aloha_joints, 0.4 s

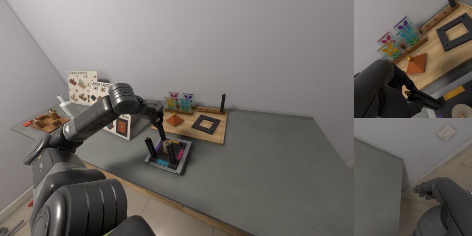R joints 131 34 -62 104 91 -115 68, 417 -128 402, 0 0 -100, 100 0 0, 96, tips 15 -12 123, 21 106 124, 4 106 125, -13 107 122, -28 104 102. L joints 140 107 -106 138 69 -91 51, 348 430 148, 2 1 -100, -92 -39 -2, 4, tips 16 -34 124, 17 -61 125, 6 -45 62, -10 -43 56, -22 -42 51. Torso joints 179. Base. Head 44 31. Camera 142 64 493, 52 59 -62, 69 -72 -12
[2.442, 1.860, -1.841, 2.408, 1.199, -1.583, 0.892, 0.04, 0.016, -0.034, 0.124, 0.017, -0.061, 0.125, 0.006, -0.045, 0.062, -0.010, -0.043, 0.056, -0.022, -0.042, 0.051, 2.287, 0.595, -1.088, 1.807, 1.588, -2.005, 1.195, 1.00, 0.015, -0.012, 0.123, 0.021, 0.106, 0.124, 0.004, 0.106, 0.125, -0.013, 0.107, 0.122, -0.028, 0.104, 0.102, 0.179, 0.000, 0.000, 0.000, 0.770, 0.549]

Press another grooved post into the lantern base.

[2.426, 1.870, -1.856, 2.415, 1.178, -1.561, 0.896, 0.00, 0.020, -0.053, 0.117, 0.019, -0.043, 0.118, 0.006, -0.045, 0.063, -0.010, -0.042, 0.057, -0.021, -0.042, 0.050, 2.287, 0.595, -1.088, 1.807, 1.588, -2.005, 1.195, 1.00, 0.015, -0.012, 0.123, 0.021, 0.106, 0.124, 0.004, 0.106, 0.125, -0.013, 0.107, 0.122, -0.028, 0.104, 0.102, 0.179, 0.000, 0.000, 0.000, 0.769, 0.548]
